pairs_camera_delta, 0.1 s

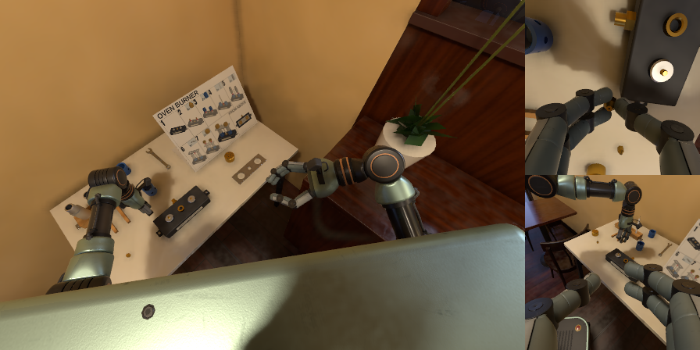R 31 32 522, -89 24 40, -8 -92 38, 24, tips 0 -21 145, 12 20 146, -12 20 146. L -437 131 809, 0 50 87, 80 52 -30, 1, tips 0 10 145, 12 -8 146, -12 -8 146. Base. Head -8 61. Camera 874, 0 -48 -88

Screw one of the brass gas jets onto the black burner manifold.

R: position x=+0 y=+0 z=+0 grip=-1 thumb thumb_x=+0 thumb_y=+0 thumb_z=+0 index index_x=+0 index_y=+0 index_z=+0 middle middle_x=+0 middle_y=+0 middle_z=+0 | L: position x=+26 y=-15 z=+8 rotation rx=-0.5 ry=-13.2 rz=-23.0 grip=-1 thumb thumb_x=+0 thumb_y=-7 thumb_z=-3 index index_x=+0 index_y=+5 index_z=-2 middle middle_x=+0 middle_y=+5 middle_z=-2 | base forward=+0 left=+0 turn_left=+0.0
